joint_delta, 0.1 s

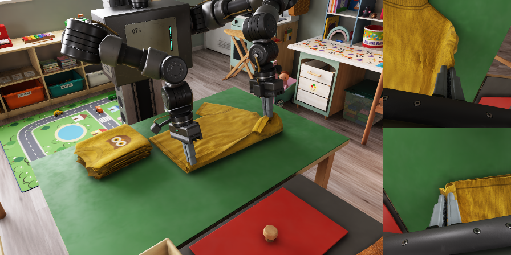R joints 106 13 -119 96 -60 -3 78, 593 -114 46, 28 2 -96, -96 -7 -28, 4. L joints 112 24 -115 98 -68 6 78, 586 200 106, 20 1 -98, 98 8 20, 3. Torso joints 590. Base. Camera 1256 -478 626, -74 42 -52, 51 86 -5

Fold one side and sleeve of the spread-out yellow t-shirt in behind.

R506512501563502426543499 L516520514590491453566497 B500500500
